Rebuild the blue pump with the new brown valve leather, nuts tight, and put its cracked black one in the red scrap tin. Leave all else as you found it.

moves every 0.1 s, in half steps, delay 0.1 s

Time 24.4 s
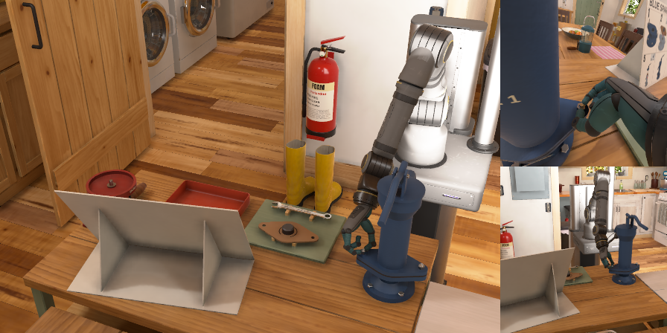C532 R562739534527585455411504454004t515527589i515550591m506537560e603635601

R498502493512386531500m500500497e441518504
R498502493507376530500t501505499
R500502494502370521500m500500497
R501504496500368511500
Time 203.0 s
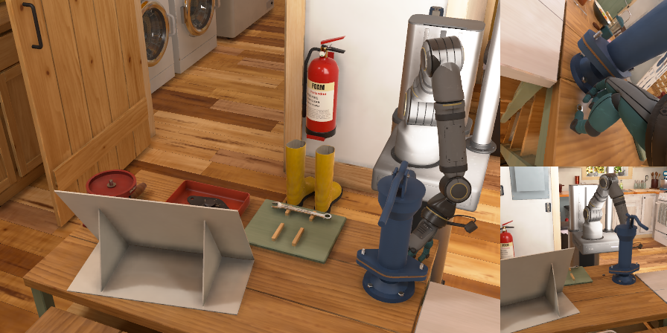C532 R597756545499600505416502446011t515523590i515556592m505537563e608639593

hold
R500504500
Rt500502501i500498501
Rt500505500i500496501
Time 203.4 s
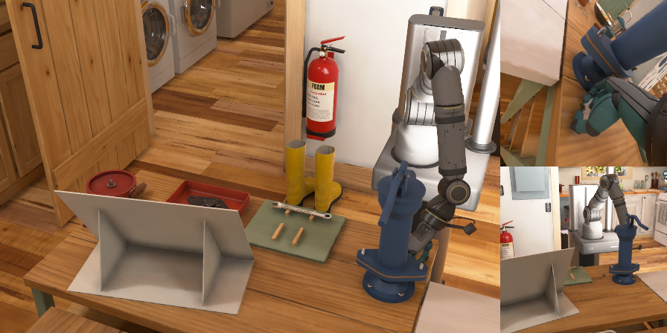C532 R596758545498600505416501446011t515523590i515556591m505537563e608640592

hold
Ri500496501
Ri500496501
Ri500496501
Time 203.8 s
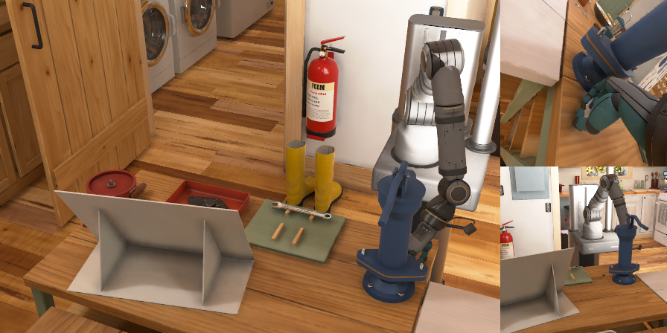C532 R596758544498600505416501446005t515528590i515552591m505537563e608640592

Rt500497500i500501501
Rt500500499i500499499m500500499
Rt501503498i501497499m500500497
Rt501506498i501494498
Rm500500497
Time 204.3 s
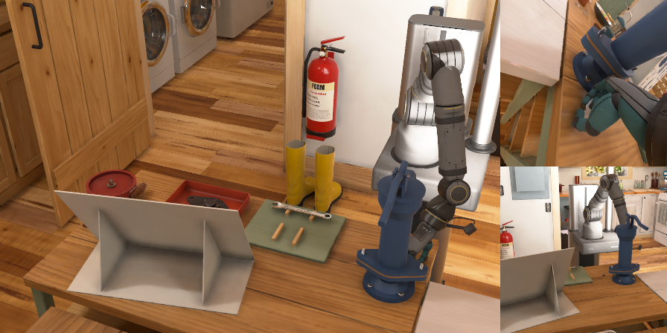C532 R596758545498600505416501446004t515527589i515550590m505537561e608640591

Rm500500497
hold
Rm500500497
Rt500505498i501495498
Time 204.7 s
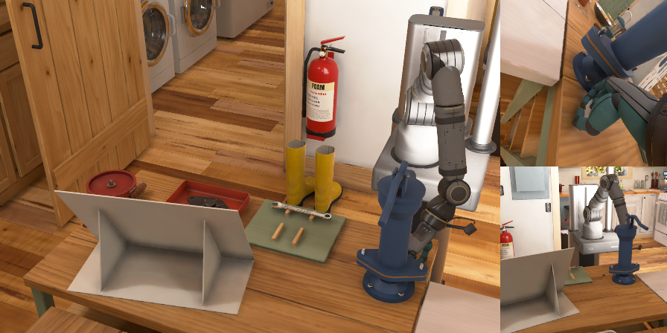C532 R596758544498600505416501446003t515528590i515550590m505537558e608640591

Rm500500497
hold
hold
R500498500m500501498
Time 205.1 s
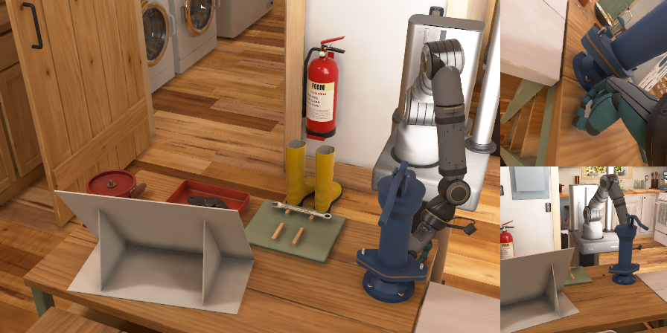C532 R596758545498600505416501446003t515528590i516550590m505537555e608640592

R500490500503498500500
R506478494506492506500
R513460487510484510500
R522436471516474515500
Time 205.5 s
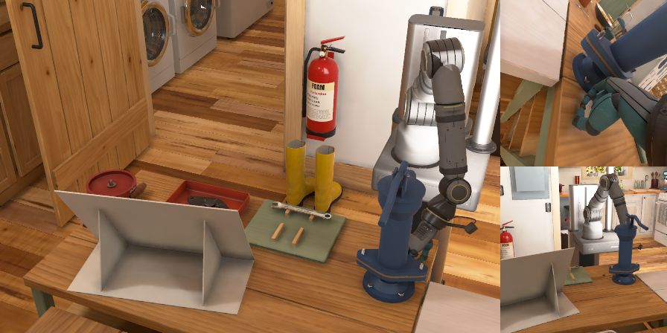C532 R597755544496600507418501443003t515528590i516550591m505538553e609639593

R526412456519464518500
R513394435516456513500
R495388419511450506500
R472406408507442501500
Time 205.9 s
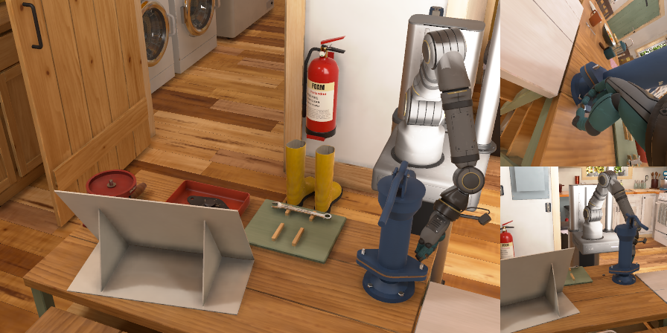C532 R600741536487598513431500428003t515528590i516550591m505538553e610634599

R456432404503438500500
R454466421500444500500
R460490444499458499500
R473502468499474499500
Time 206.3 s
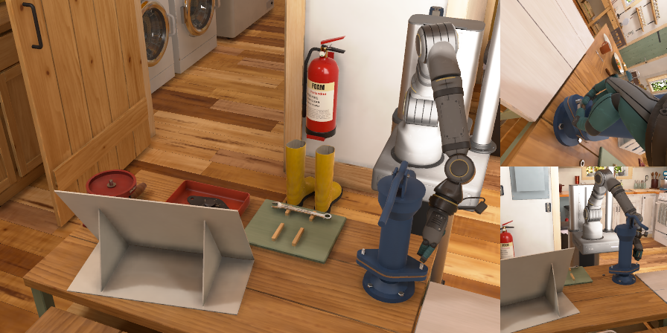C532 R595733524484598511452502412003t515528590i516550591m505538553e607633601

R484504485
R493502493500494500500
hold
hold
